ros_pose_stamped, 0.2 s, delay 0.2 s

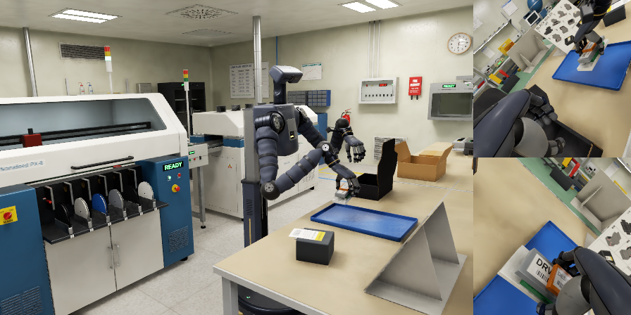R 458 -224 959, -1 0 -100, 99 -13 -1, 53, tips 16 14 124, 21 81 125, 5 81 125, -12 80 122, -27 88 110. L 428 82 1049, 10 -9 -99, -70 70 -13, 30, tips 15 -24 124, 21 -69 125, 4 -70 125, -12 -69 122, -28 -72 109. Base. Camera 756 -1790 1428, -47 86 -19, 88 48 -3
right_pose: {position: {x: 0.4581, y: -0.2237, z: 0.9592}, orientation: {x: -0.751, y: -0.661, z: 0.004, w: 0.002}}
right_gripper: {position: 0.0525}
right_thumb: {thumb_x: 0.0157, thumb_y: 0.0137, thumb_z: 0.1243}
right_index: {index_x: 0.0215, index_y: 0.0812, index_z: 0.1252}
right_middle: {middle_x: 0.0045, middle_y: 0.0813, middle_z: 0.1254}
right_ring: {ring_x: -0.0120, ring_y: 0.0799, ring_z: 0.1216}
right_little: {little_x: -0.0272, little_y: 0.0878, little_z: 0.1096}
left_pose: {position: {x: 0.4283, y: 0.0824, z: 1.0490}, orientation: {x: -0.383, y: 0.921, z: -0.062, w: 0.026}}
left_gripper: {position: 0.0302}
left_thumb: {thumb_x: 0.0152, thumb_y: -0.0242, thumb_z: 0.1244}
left_index: {index_x: 0.0208, index_y: -0.0690, index_z: 0.1250}
left_middle: {middle_x: 0.0040, middle_y: -0.0698, middle_z: 0.1255}
left_ring: {ring_x: -0.0120, ring_y: -0.0694, ring_z: 0.1216}
left_little: {little_x: -0.0276, little_y: -0.0719, little_z: 0.1093}
base: {forward: 0.0000, left: 0.0000, turn_left: 0.000}

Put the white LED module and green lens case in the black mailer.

right_pose: {position: {x: 0.4822, y: -0.2228, z: 1.0129}, orientation: {x: -0.706, y: -0.708, z: 0.005, w: 0.002}}
right_gripper: {position: 0.0356}
right_thumb: {thumb_x: 0.0167, thumb_y: 0.0399, thumb_z: 0.1191}
right_index: {index_x: 0.0210, index_y: 0.0666, index_z: 0.1233}
right_middle: {middle_x: 0.0038, middle_y: 0.0728, middle_z: 0.1230}
right_ring: {ring_x: -0.0119, ring_y: 0.0756, ring_z: 0.1215}
right_little: {little_x: -0.0274, little_y: 0.0889, little_z: 0.1096}
left_pose: {position: {x: 0.4281, y: 0.0824, z: 1.0490}, orientation: {x: -0.383, y: 0.921, z: -0.062, w: 0.026}}
left_gripper: {position: 0.0299}
left_thumb: {thumb_x: 0.0151, thumb_y: -0.0242, thumb_z: 0.1244}
left_index: {index_x: 0.0208, index_y: -0.0694, index_z: 0.1254}
left_middle: {middle_x: 0.0041, middle_y: -0.0699, middle_z: 0.1254}
left_ring: {ring_x: -0.0120, ring_y: -0.0697, ring_z: 0.1208}
left_little: {little_x: -0.0278, little_y: -0.0720, little_z: 0.1094}
